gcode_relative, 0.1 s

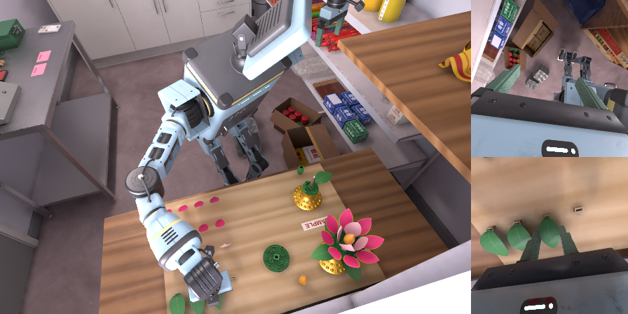R 570 -539 44, 0 0 -100, 43 90 0, 37. L 213 362 341, 0 0 -100, 0 -100 0, 110. Base. Camera 737 -523 890, -49 34 -81, 65 76 -7

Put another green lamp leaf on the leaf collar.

T1 G91 G1 X0.2 Y-1.0 Z8.0 A0.0 B0.0 C0.0 S35.1
